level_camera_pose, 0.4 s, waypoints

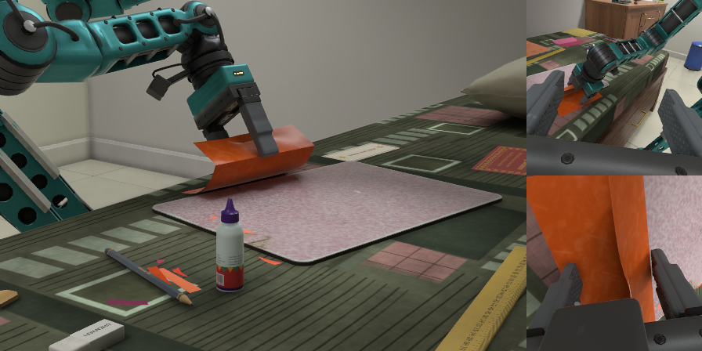R -16 261 1103, 40 81 -42, 55 -58 -60, 72. L -105 19 1462, -6 7 -100, -99 9 7, 94. Camera 299, 0 25 97, 100 -1 0
R496565526540581458555442440072 L474505615494507400401509507094

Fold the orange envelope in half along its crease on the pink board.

R495568527542578455553438443051
